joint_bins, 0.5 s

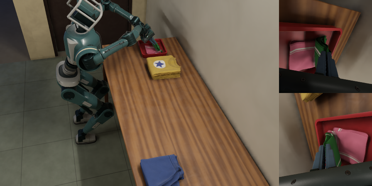R joints 107 -12 -116 61 -104 65 169, 616 97 103, 67 -7 -74, -75 -6 -66, 4. L joints 105 47 -112 98 -111 42 149, 617 193 88, 65 -22 -73, 74 0 67, 2. Torso joints 256. Base. Camera -31 -1667 1384, 21 67 -71, 97 -25 5

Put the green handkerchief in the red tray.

111 140 149 151 94 144 138 15 126 135 122 148 102 130 158 0 129 128 128 128
